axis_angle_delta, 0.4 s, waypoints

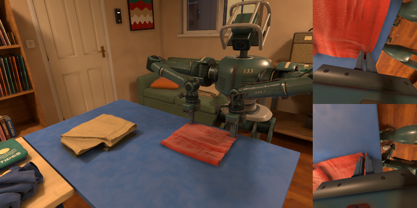R 297 -155 795, 1 0 -100, -100 0 -1, 6. L 296 80 795, 1 0 -100, -100 1 -1, 8. Base. Camera 1146 369 1311, -68 -63 -37, -66 75 -6

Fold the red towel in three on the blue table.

right position: 1.2 0.0 2.7; rotation: -0.26 -0.90 -0.36 0.8; gripper: 0.0
left position: 1.2 0.2 2.6; rotation: 0.14 -0.99 0.01 1.3; gripper: 0.6
base: 0.0 0.0 0.0
